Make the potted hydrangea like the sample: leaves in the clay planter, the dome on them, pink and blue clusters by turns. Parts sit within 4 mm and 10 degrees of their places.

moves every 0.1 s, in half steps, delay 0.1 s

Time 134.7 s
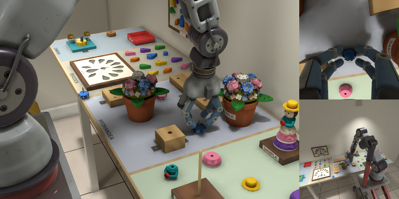C528 R525632471497599514598500522023t518481647i518520647m482521646r482480647e491486434

Rt500505500i500495500m500496500r500505500
Rt500505500i500495500m500496500r500505500
Rt500505500i500495500m500496500r500505500
Rt500505500i500495500m500496500r500505500
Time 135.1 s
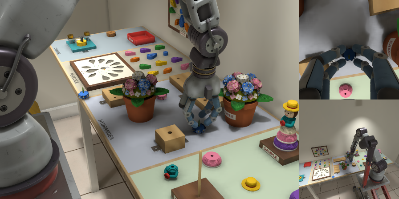C528 R525632471497599514598500522011t518487647i518514647m482517646r482485647e491486434

Rt500505500i500495500m500496500r500505500
Rt500505500i500495500m500496500r500506500
Rt500505500i500494500m500496500r500506500
Ri500495500m500496500r500506500
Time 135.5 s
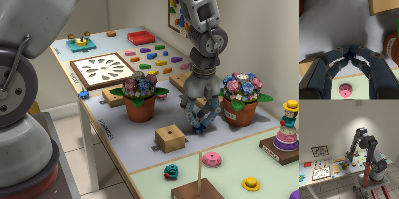C528 R525632471497599514598500522000t518493647i518509647m482512646r482491647e491486434

Rm500496501
R501500503m500496500
R499500509m500495500
R496500518t500503499i500495498m500497499r500504499
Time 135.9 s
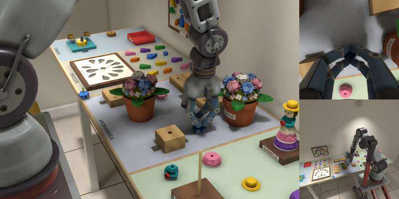C528 R525632471497599514598500522000t518494647i518507648m482509647r482495647e491486434

R493498526t500505498i500492497m500494498r500507497
R494500529m500495498r500506497
R495504532
R493508531i500493497m500497498r500503498
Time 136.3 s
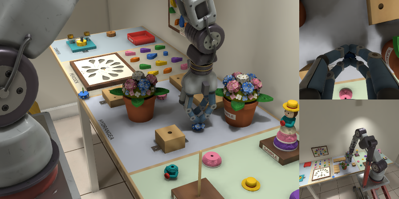C528 R524632477497599514598500522000t518494647i518506648m482507647r482497647e490487437

R494510529i500492497r500504498
R493516526i500493497
R493520526m500497498r500501499
R496520521m500497498
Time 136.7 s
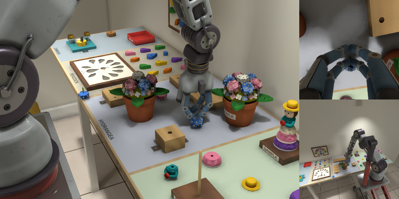C528 R522634483497599513598500522000t518494647i518506648m482508646r482497646e489490441

R496518514m500498499
R498510508t500504498m500499499r500501499
R499496506i500494497r500500499
R500480504m500500499
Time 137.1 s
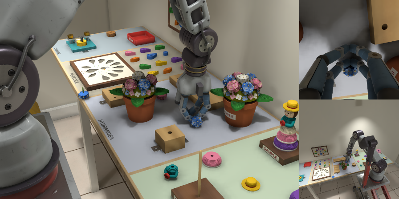C528 R521637486497599514598500522000t518494647i518506648m482508646r482497646e489493444

R501460503r500500499
R503452488t500503498
R508458460
R514472438
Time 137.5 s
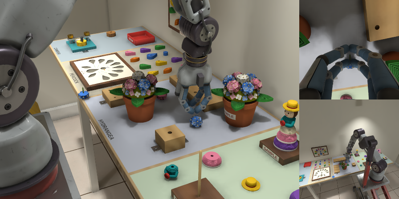C528 R522629484497599514598500522000t518494647i518506647m482509645r482495645e487488441

R517486426i500495497r500502499
R515498429
R513500445m500498499
R509500466i500495498
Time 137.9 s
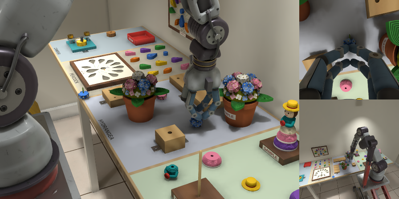C528 R525626469497599514598500522000t518494646i518506647m482509645r482495645e488483432

R505500484t500503498
Rr500503499
Ri500495498
Rm500498500
R499500502t500501499i500498499m500499500r500501500
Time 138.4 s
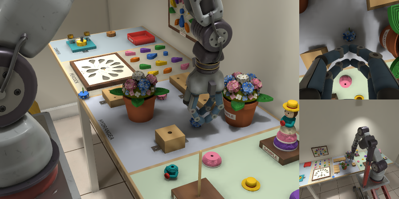C528 R526626466497599514598500522000t518494646i518506647m482509645r482495645e490482430

R500502504t500491500i500508500m500508501r500490501
R499504506t500480501i500520501m500518502r500478502
R498506511t500477500i500524500m500521501r500475501
R499508513t500484500i500518500
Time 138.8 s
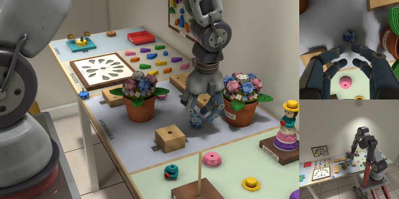C528 R526627467497599514598500522020t518481647i518517647m482519647r482483647e490483430

R499510513502500501500m500507500r500491500
R499512513t500499500i500503500m500502500
R500514512r500500499
R499514509503500499500r500501500
